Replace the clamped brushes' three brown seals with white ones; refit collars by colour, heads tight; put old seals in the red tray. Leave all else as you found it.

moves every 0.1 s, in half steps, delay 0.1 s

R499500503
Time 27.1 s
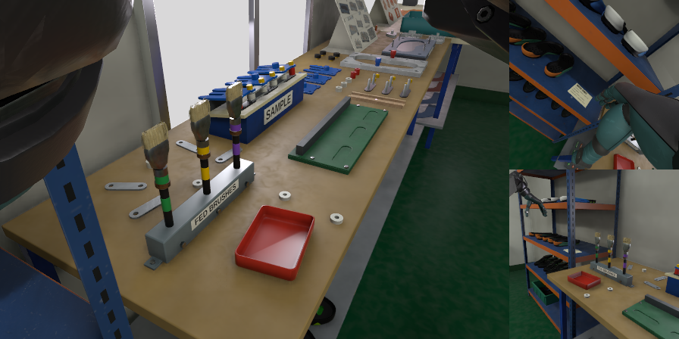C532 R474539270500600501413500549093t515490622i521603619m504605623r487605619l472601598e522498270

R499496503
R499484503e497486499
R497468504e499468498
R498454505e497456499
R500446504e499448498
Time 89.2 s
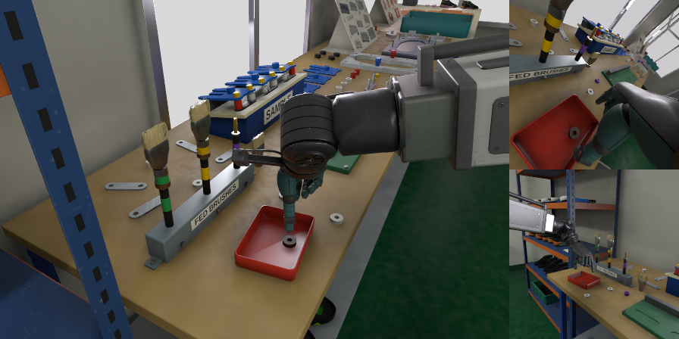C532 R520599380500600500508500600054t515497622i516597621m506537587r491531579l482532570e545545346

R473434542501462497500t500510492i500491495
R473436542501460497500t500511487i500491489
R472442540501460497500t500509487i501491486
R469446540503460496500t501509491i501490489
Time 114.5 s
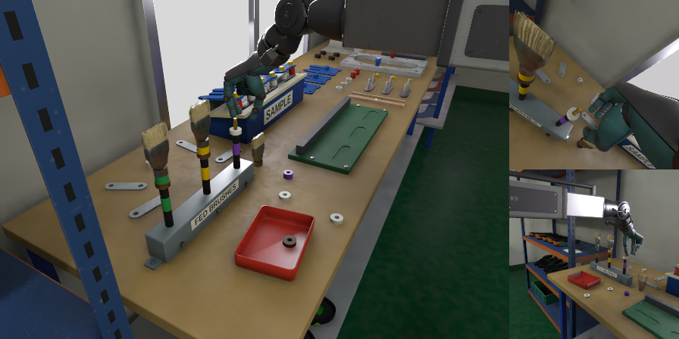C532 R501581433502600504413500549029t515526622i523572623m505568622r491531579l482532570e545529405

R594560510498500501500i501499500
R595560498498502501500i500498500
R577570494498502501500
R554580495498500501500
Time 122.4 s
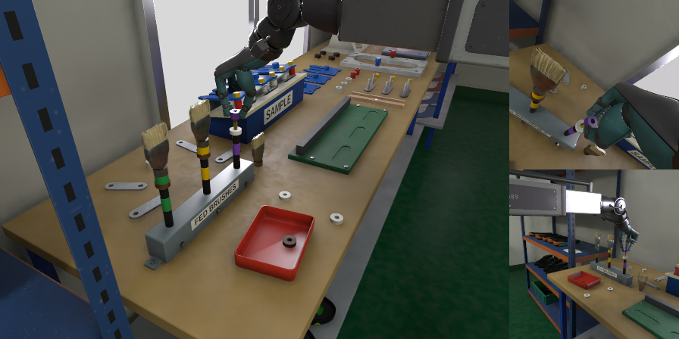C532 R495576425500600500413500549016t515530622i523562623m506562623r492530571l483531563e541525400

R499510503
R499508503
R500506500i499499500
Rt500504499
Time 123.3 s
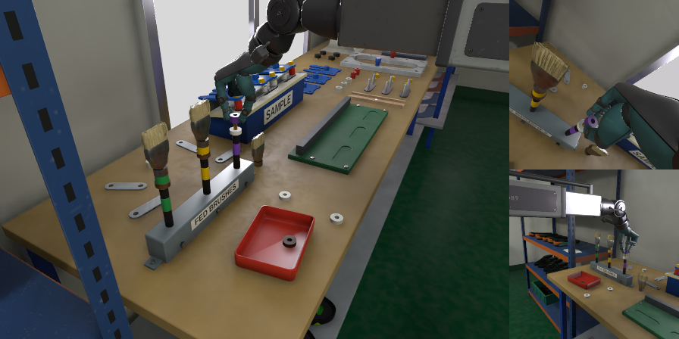C532 R495577425500600500413500549016t515531622i524561623m506562623r492530572l482531565e541526400

R500508500t499503499r500500499l501501501
R500516500i500501500r500500501
R499520503t500502499m500498499l500501503
R499518503r499500501
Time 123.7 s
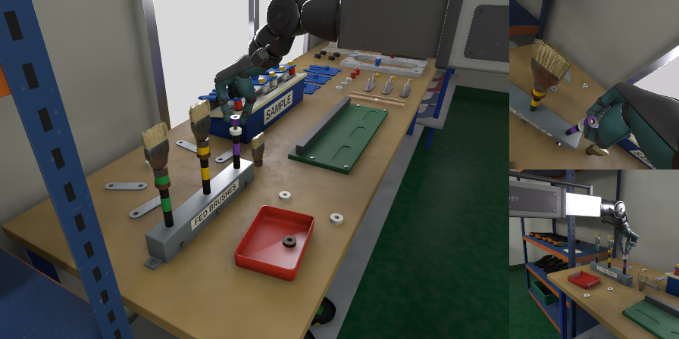C532 R495580425500600500413500549017t515530622i524562623m506562623r492530572l483531564e541528400

R499514503i500499500r499500501l500500503
R500512500t500505499i500498500m500497499l500500502
Rt500509498i499496499m500495498r500500497l501500499
Rt500509497r500499496l502500496
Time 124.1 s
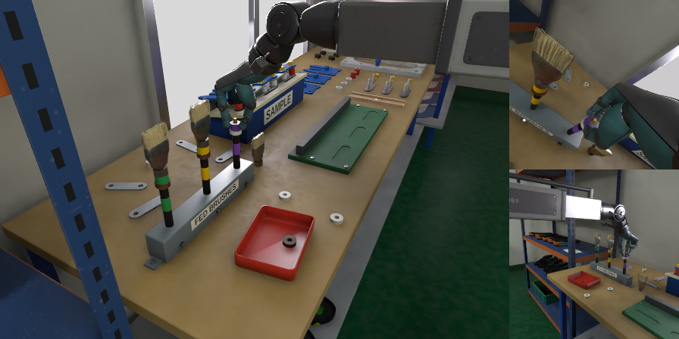C532 R495582425500600500413500549017t515530622i524561623m506562623r491530574l482531567e541530400

Rt500508498r500499496
R499502503t500509497i500496499m500494497r500499496l501500496
Rr500499496l501500496
Rt500508498i500497500m500495498r500499496
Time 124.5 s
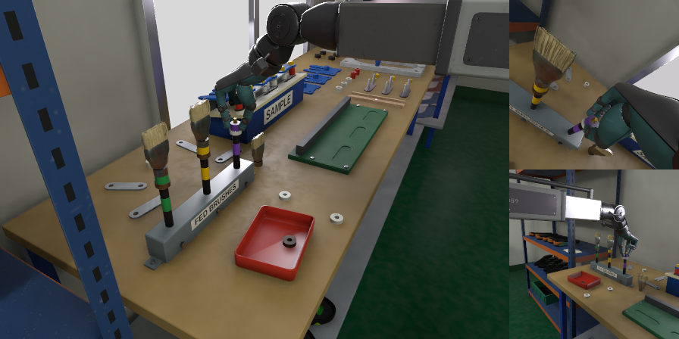C532 R495582425500600500413500549015t515531622i523561622m506562623r492529571l483531562e541530400

Rt500504499i499499500m500497499r500500499l501500500
Rt500500501i499500500m500500501r500501502l500500502
Rt500499500i500501500m500501500
Ri500501500l500500502
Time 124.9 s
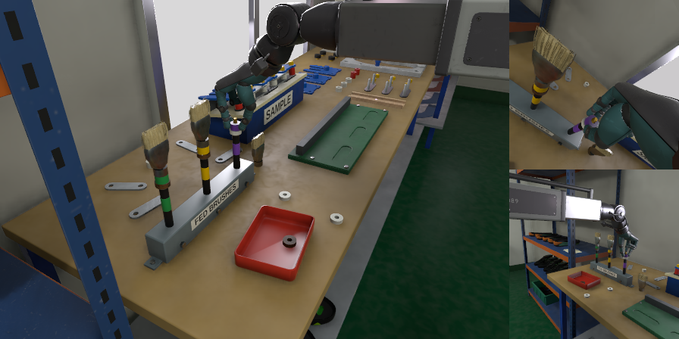C532 R495582425500600500413500549017t515530622i523561623m506563623r492529570l483531560e541530400

Rt500499500i500502500m500501500
Rt500499500i500502500m500502500
Rt500495500i500505500m500505500r500500501l500500501
Rt500495500i500507500m500507500r500501503l500500504
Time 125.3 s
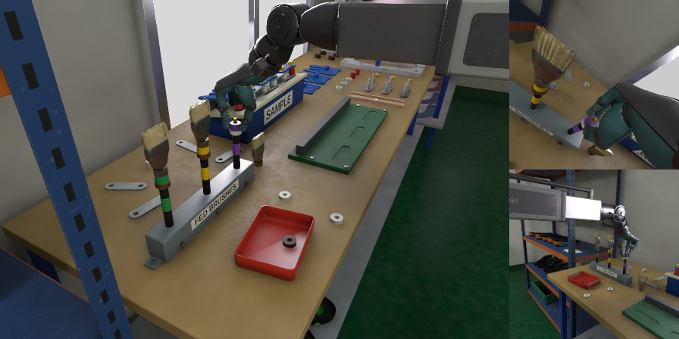C532 R495582425500600500413500549020t515529622i524563623m506565623r492530571l483531562e541531400

Ri500506500r500500504l500501506
Ri500504500r500501503l500501506
Ri500502500r499501503l499501505
Rr499501503l500501502
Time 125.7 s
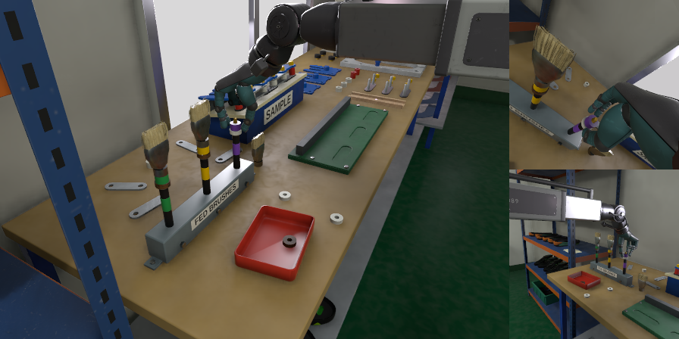C532 R495582425500600500413500549031t515524622i524569623m506571623r492530575l483531567e541531400

R500490500i500501500l500501502
R500472500l500501502
R505468513500498500500
R517480534
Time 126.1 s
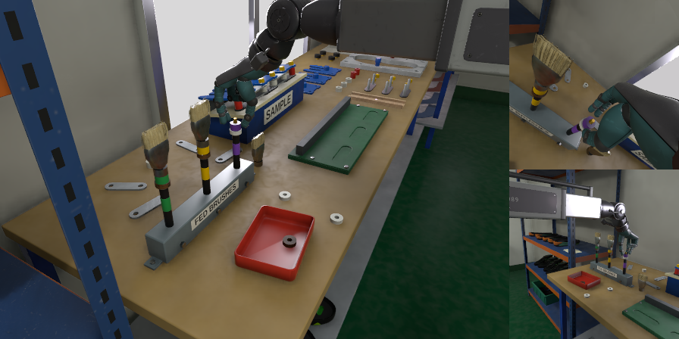C532 R495579425500600500413500549032t515524622i524571623m506571623r491531578l482532569e541528400

R528502560500496500500
R539526579
R543544586500496500500
R541552583500496500500
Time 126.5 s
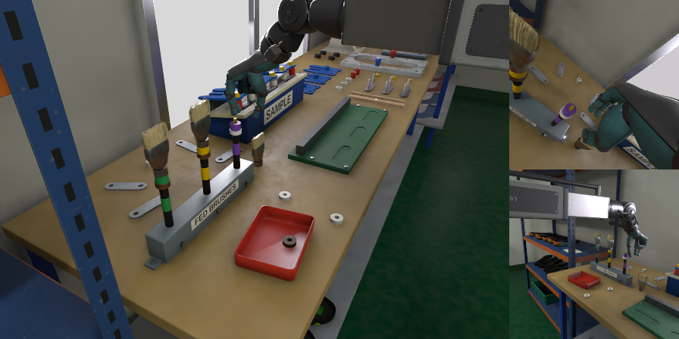C532 R501581438500600500412500547032t515524622i524571623m506571623r491531578l482532570e545528409

R531556565500496500500
R520556541
R512552521500498500500
R504542507
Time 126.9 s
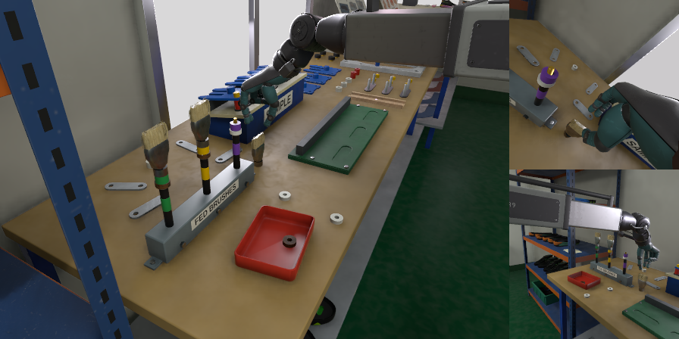C532 R507593450500600500410500545032t515524622i524571623m506571623r491531578l482532570e551540423

R501528502
R498512501
hold
hold
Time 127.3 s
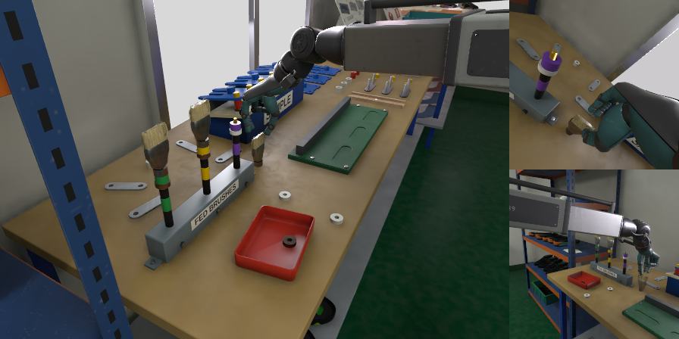C532 R507597450500600500410500544032t515524622i524571623m506571623r491531578l482532570e551543423

R500500500
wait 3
R500516500
R500532500
R500540500
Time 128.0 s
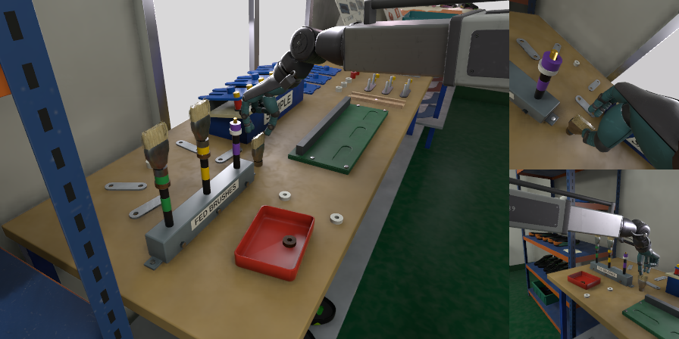C532 R507598450500600500410500544032t515524622i524571623m506571623r491531578l482532570e551544423

R498538501
R499534503
R500528500
R500520500
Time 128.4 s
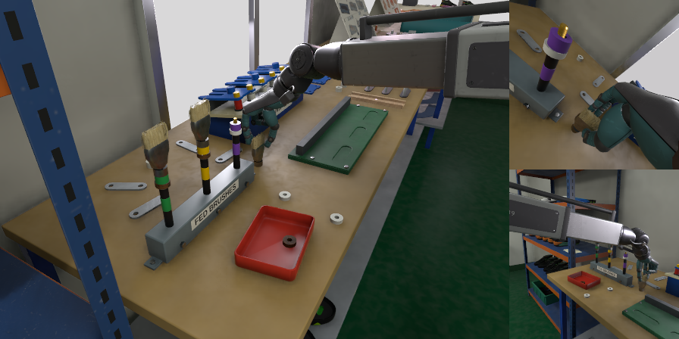C532 R507606450500600500410500544032t515524622i524571623m506571623r491531578l482532570e551551423

R500514500
R499508503
hold
hold
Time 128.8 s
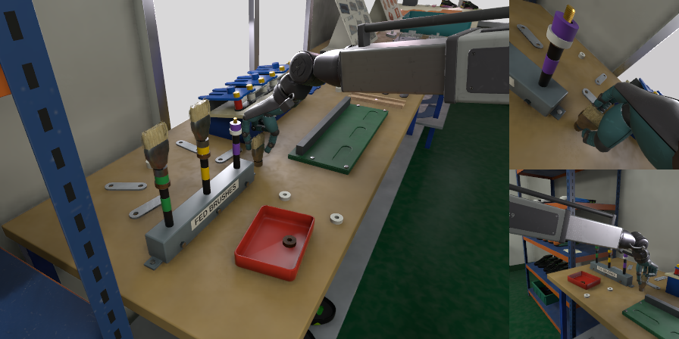C532 R507609450500600500410500544032t515524622i524571623m506571623r491531578l482532570e551553423

R500500500
Rt500503500i500497500m500497500
Rt500506500i500494500m500494500
Ri500493500
Rt500505500i500493500m500494500
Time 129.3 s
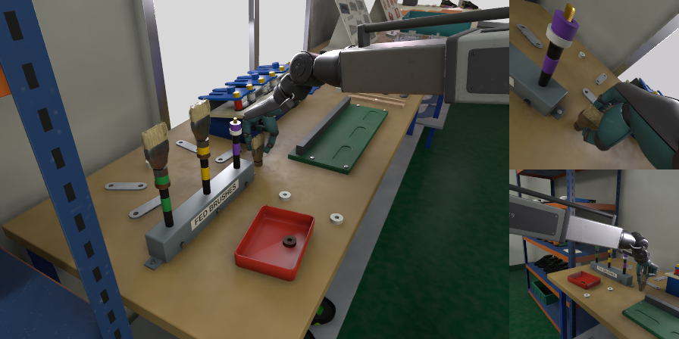C532 R507609450500600500410500544024t515528622i524567623m506567623r491531578l482532570e551553423

Rt500505500i500493499m500494500
Rt500505500m500494500
Rt500505500i500495499m500494500
Rt500502499i500499500m500499499
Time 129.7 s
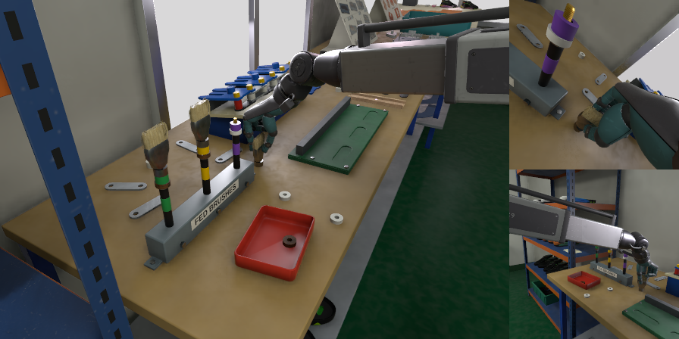C532 R507609450500600500410500544014t515532623i524560622m506561624r491531578l482532570e551553423

Rt501509497i499497499m500496498r500500498l501500500
Rt502516493i499494498m500493496r501499496l501499497
Rt502519492i498491497m499490495l502499496
R500492500t502518493i498490498r500499496
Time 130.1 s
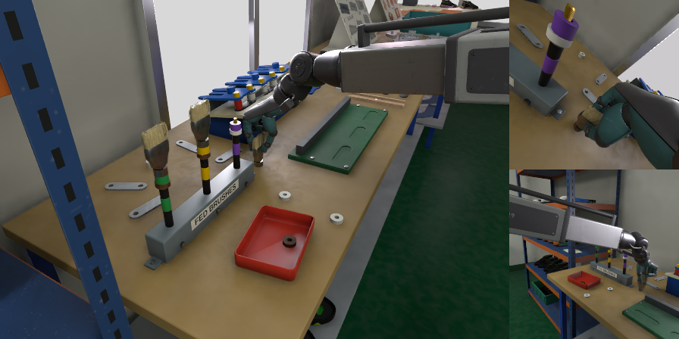C532 R507609450500600500410500544011t515534622i524560622m507560623r492531576l483532567e551553423

R500482500m499491496r500499496l501499496
R498474501r500499496l501499496
R498472501r500499496l501499496
R500480500r500499496l501500496
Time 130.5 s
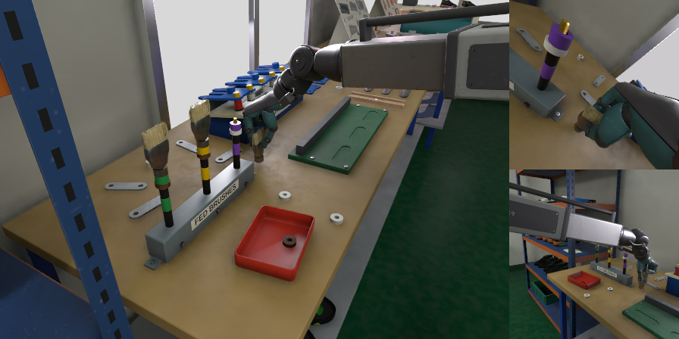C532 R507606450500600500410500544011t515533622i523559622m506560623r492530572l483531563e551551423

Rr500499496
Rr500499496l500500497
Rr500499496
R498498501
R498482501500496500500r500500497l500501499
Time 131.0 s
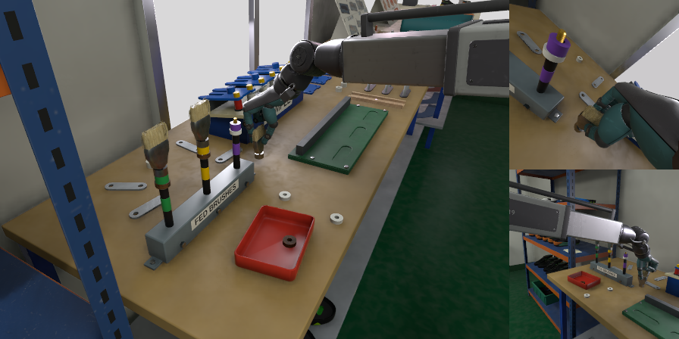C532 R507604450500600500410500544011t515533622i523559622m506560623r492528567l483530558e551549423

R498464501500492500500
R499440498500486500500
R496422493500482500500r500501497
R488412479500476500500
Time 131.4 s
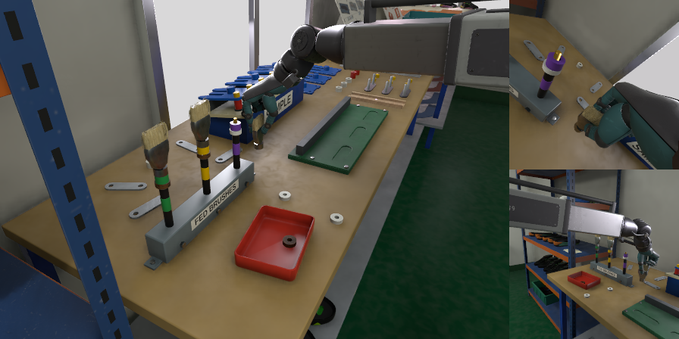C532 R507595449500600500407500538011t515533622i523559622m506560623r492528565l483531557e551543424

R480410463500472500500
R471412452500470500500
R468414447498470501500
R467418443498470501500
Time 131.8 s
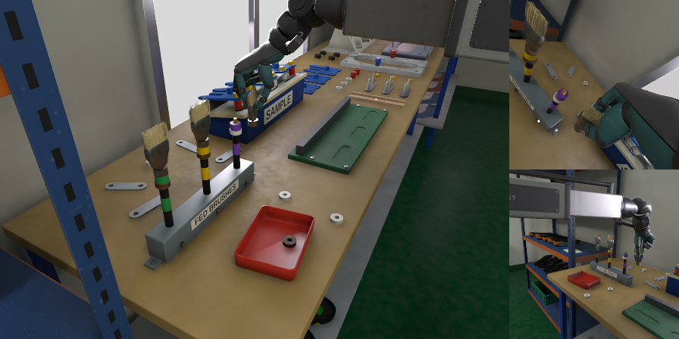C532 R503576441500600501402500519011t515533622i523559622m506560623r492529564l483531556e549527422

R467424440498470501500
R468436442499474498500
R472452449499480498500
R479486466498484501500
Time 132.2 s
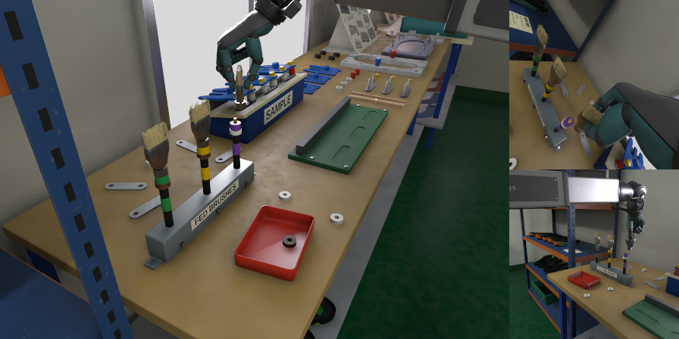C532 R496561429500600501400500499011t515533622i523559622m506560623r492529564l483531556e543514417

R489518483498488501500
R495532496498492501500
R497528499498494501500t501517494m500492497
R501518502
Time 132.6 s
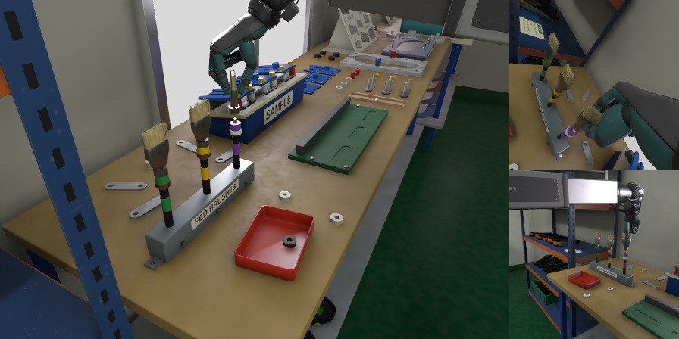C532 R494565426500600500400500491011t515533622i523559622m506560623r492529564l483531556e540516415

R501506502
hold
hold
hold
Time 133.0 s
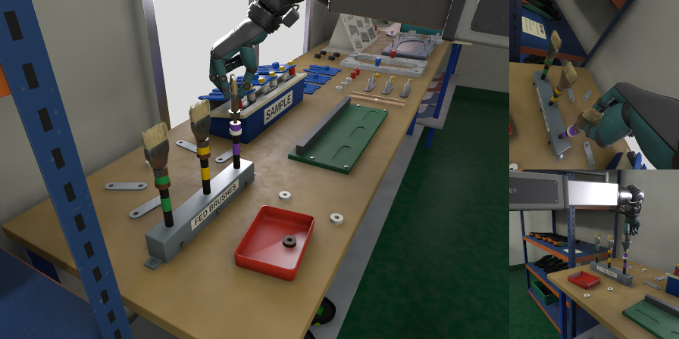C532 R494566426500600500400500490011t514533622i523559622m507560623r492529564l483531556e540517415

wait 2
R498504501t503518493i499493498
R498508501
R498510501
R501510502
R501510502
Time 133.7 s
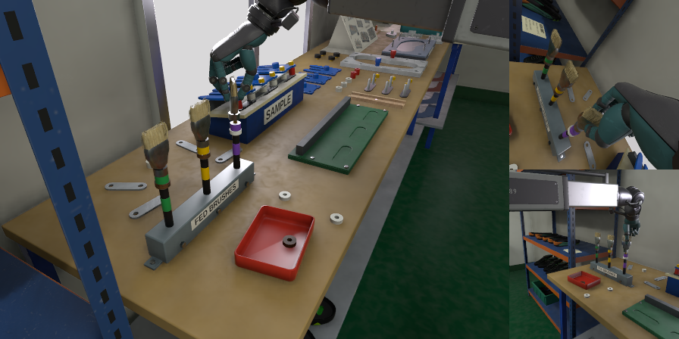C532 R494567426500600500400500490011t514533622i523559622m507560623r492529564l483531556e540518415

R501510502
hold
R499510503
hold
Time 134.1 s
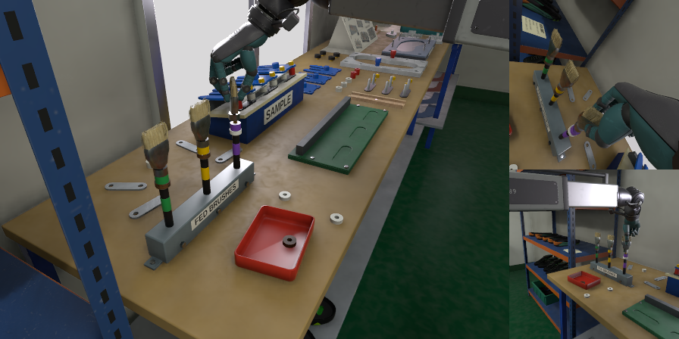C532 R494567425499600500400499490011t514533622i523559622m507560623r492529564l483531556e540518415

hold
R501504502
R501498502
hold
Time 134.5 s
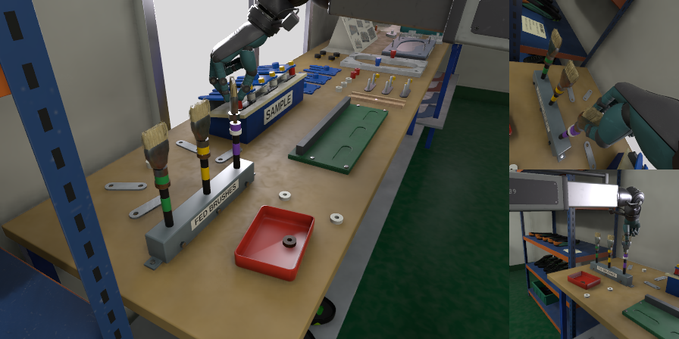C532 R494567425500600500400499490011t514533622i523559622m507560623r492529564l483531556e540518415

hold
R500500500t504517494i499492498m499491496
R502498499
hold
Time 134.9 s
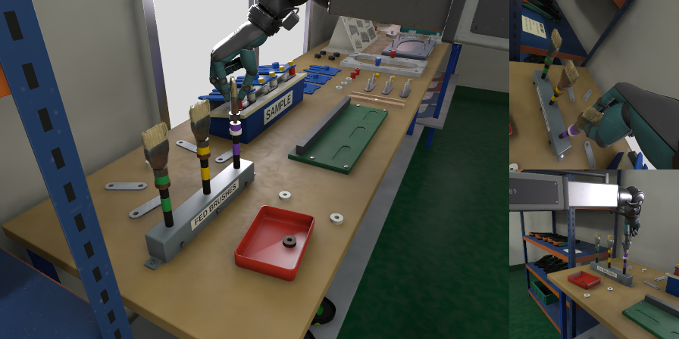C532 R494567425500600500400500490011t514533622i523559622m507560623r492529564l483531556e541518415

hold
hold
R498506501
R499508503
R501510502
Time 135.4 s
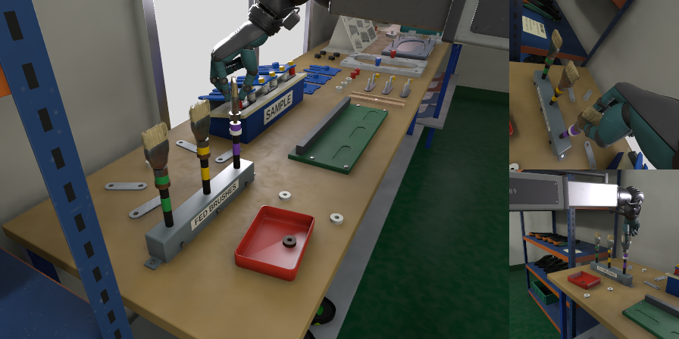C532 R494567425500600500400500490011t515533622i523559622m506560623r492529564l483531556e541518415

hold
R499510503
hold
R499510503
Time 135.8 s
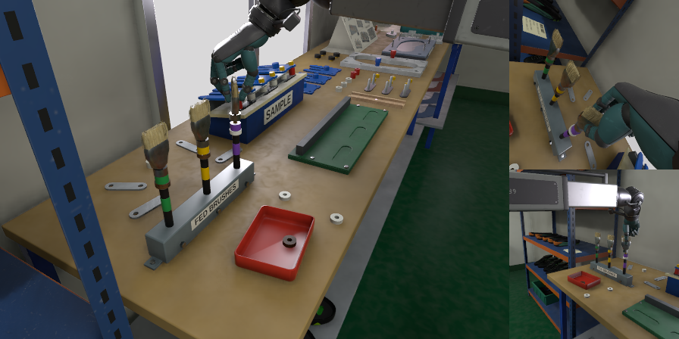C532 R494567425499600500400499490011t515533622i523559622m506559623r492529564l483531556e541518415

hold
hold
R499504503
R499498503
hold
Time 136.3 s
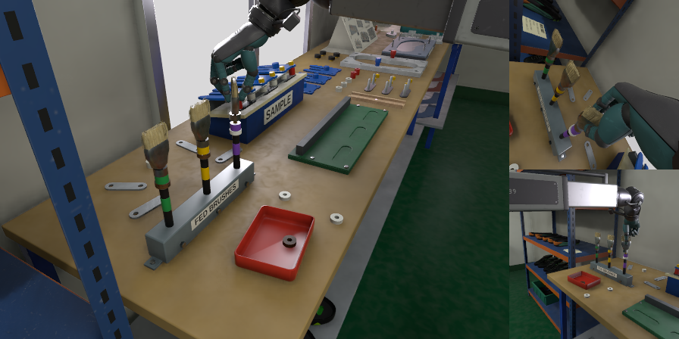C532 R494567425499600500400499490011t515533622i523559622m506559623r492529564l483531556e541518415

hold
hold
hold
R496498502
R493500504
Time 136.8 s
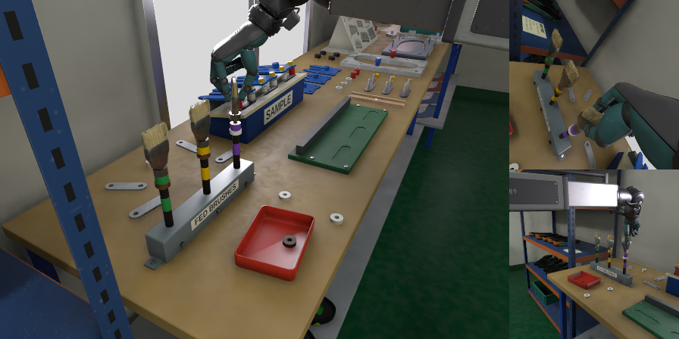C532 R494567425500600500400500490011t515533622i523559622m506559623r492529564l483531556e540518415

hold
hold
hold
R499504503
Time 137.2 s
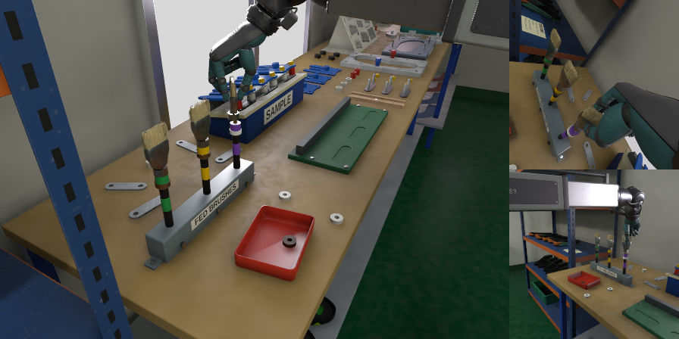C532 R494567426500600500400500490011t515533622i523559622m506559623r492529564l483531556e540518416

R499506503
R501508502
R500510500
hold
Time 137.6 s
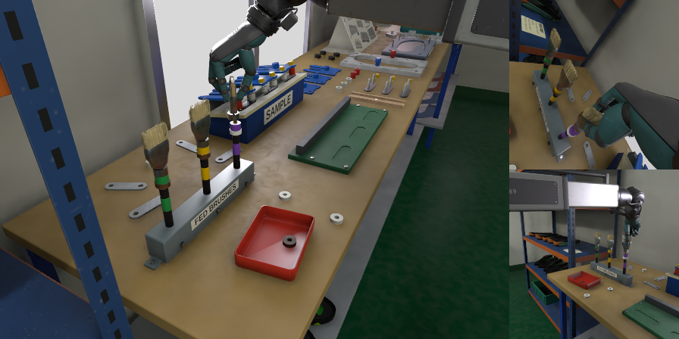C532 R494567426499600500400499490011t515533622i523559622m506559623r492529564l483531556e540518416

hold
hold
R499504503
R499498503
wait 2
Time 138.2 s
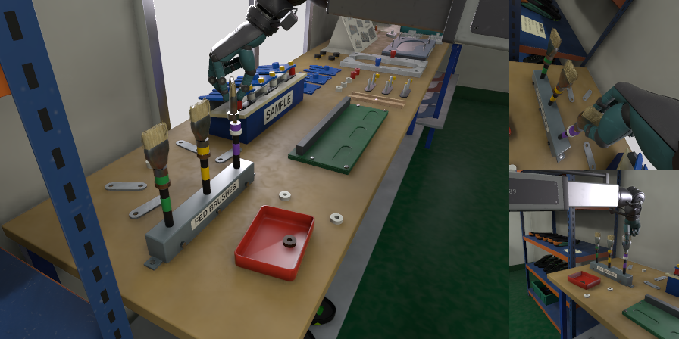C532 R493567426500600500400500490011t515533622i523559622m506559623r492529564l483531556e540518416

hold
R503500496
R504500495
R503500496
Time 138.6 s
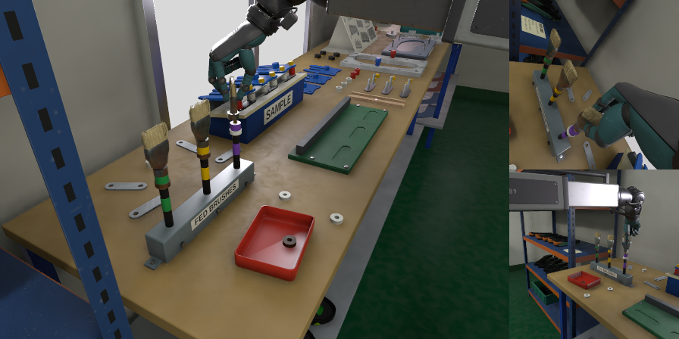C532 R494567426500600500400500490011t515533622i523559622m506559623r492529564l483531556e540518416

hold
hold
hold
R500504500
R498508501
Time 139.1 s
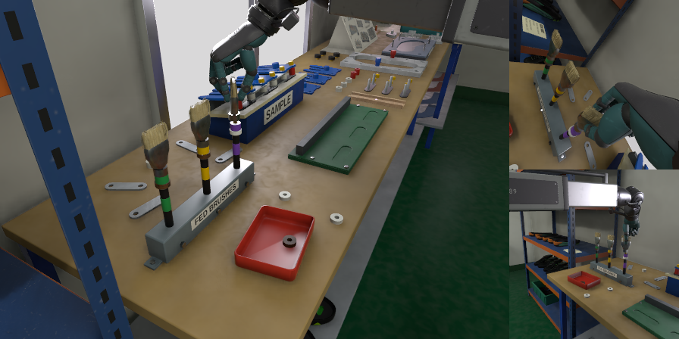C532 R494567425500600500400500490011t515533622i523559622m506559623r492529564l483531556e540518415

R498508501
R499510503
hold
hold
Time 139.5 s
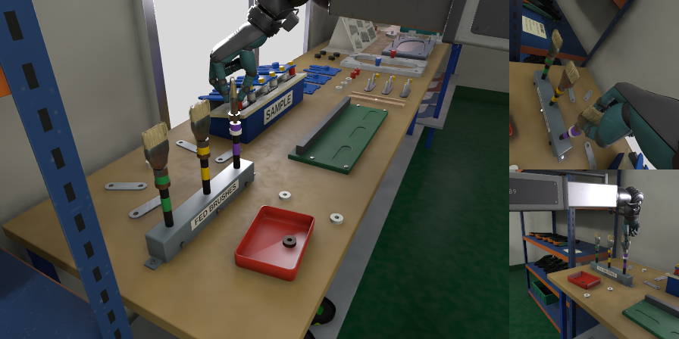C532 R494567425499600500400499490011t515533622i523559622m506559623r492529564l483531556e540518415

hold
R501504502
R501498502
hold
hold
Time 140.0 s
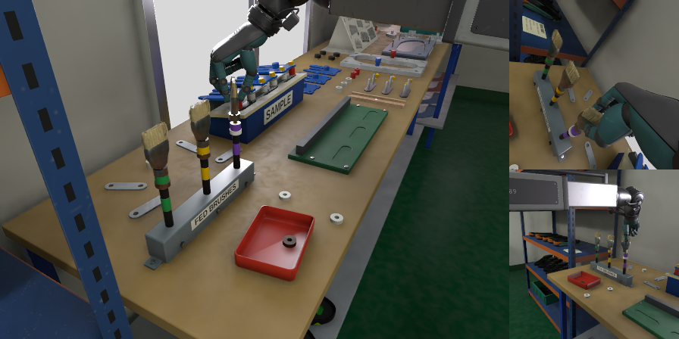C532 R494567425500600500400500490011t515533622i523559622m506559623r492529564l483531556e540518415

R500500504
R501500506
Rt502518493m499493497
hold
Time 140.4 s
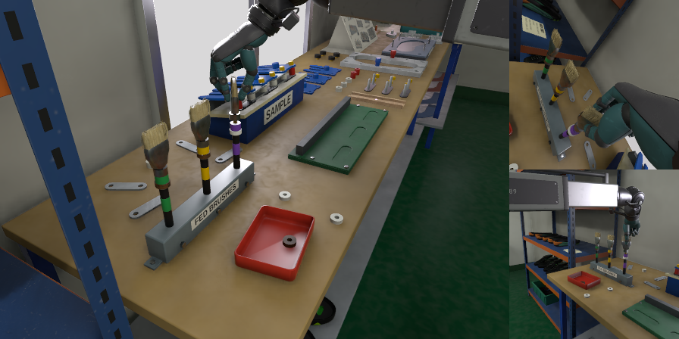C532 R494567426500600500400500490011t515533622i523559622m506559623r492529564l483531556e540518415

R501498502
hold
hold
hold
R499506503
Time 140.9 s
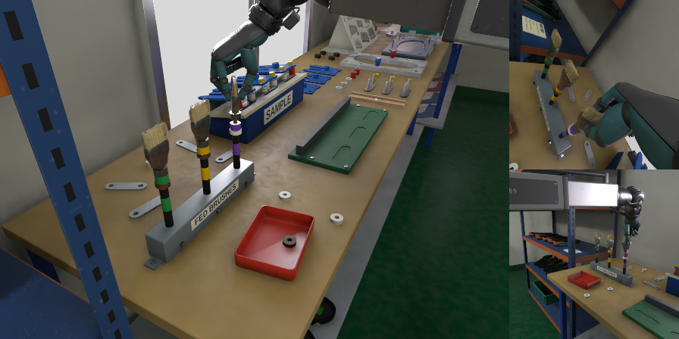C532 R494567426500600500400500490011t514533622i523559622m506559623r492529564l483531556e541517416

R499508503
R501508502
R500506500
hold
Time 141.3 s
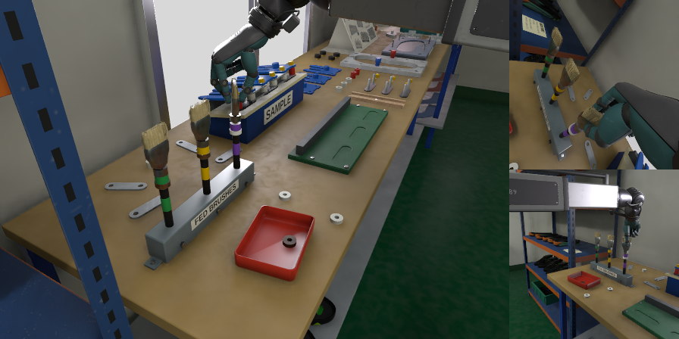C532 R494568426500600500400500490011t514533622i523559622m506560623r492529564l483531556e541518416

hold
R501504502500516500500
R501506502500530500500
R500506500500538500500
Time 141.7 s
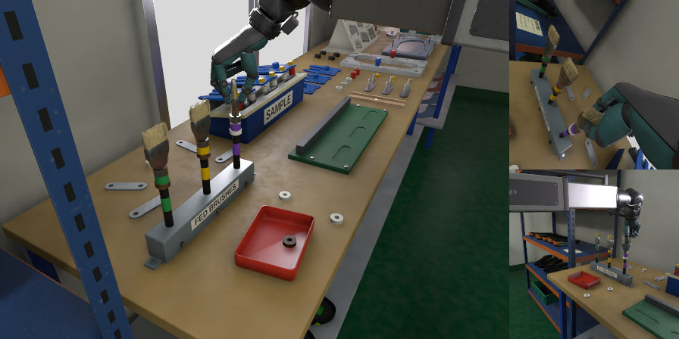C532 R494568426499600500400499498011t514533622i523559622m506560623r492529564l483531556e541519415

R500506500501538497500
R500506500501540497500
R501504502500540500500
R500504500500540500500
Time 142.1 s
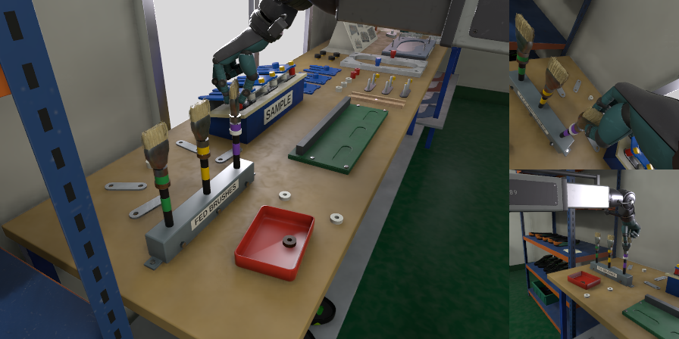C532 R495568426500600500403500525011t513533622i523559622m506560623r492529564l483531556e542519408

R500506500500540500500
R500506500500540500500
R500504500500536500500t505517493
R500504500502524499500
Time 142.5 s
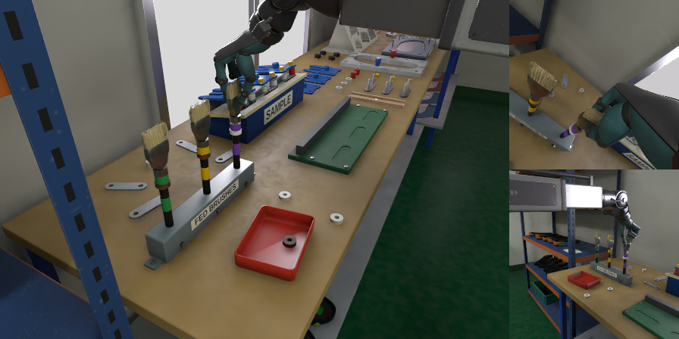C532 R495568426499600500414499551011t513533622i523559622m506560623r492529564l483531556e541519401

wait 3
Rt502509497i499496499m500496498r500500499
Rt500500501i500501500m500501500r500500501l499500500
Rt500499500r499500500l499500500
Rm500501500r500500499l501500500
